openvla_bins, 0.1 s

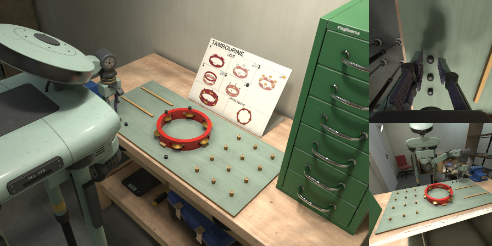R -311 -56 1495, -1 78 62, 70 -44 57, 26. Base. Camera 929, 1 -79 -62

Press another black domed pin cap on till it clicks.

128 130 130 128 128 128 56 128 128 128
